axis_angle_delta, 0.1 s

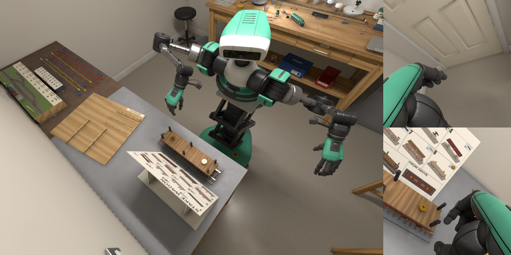R 440 -137 1066, 0 0 -100, 100 1 0, 18, tips 15 23 124, 15 70 126, 7 43 74, -10 40 66, -22 40 59. L 240 539 1029, 0 0 -100, -90 -43 1, 96, tips 15 12 123, 21 -106 124, 4 -106 125, -13 -107 122, -28 -104 102. Base. Camera 825 348 1826, -39 -39 -84, -65 76 -5

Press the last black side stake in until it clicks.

right position: -1.0 0.3 0.7; rotation: -0.04 0.99 0.11 0.4; gripper: 1.7; thumb: 0.0 0.1 0.0; index: 0.0 0.0 0.0; middle: 0.0 -0.1 -0.1; little: 0.1 -0.1 0.1
left position: 0.0 0.0 0.0
base: 0.0 0.0 0.0
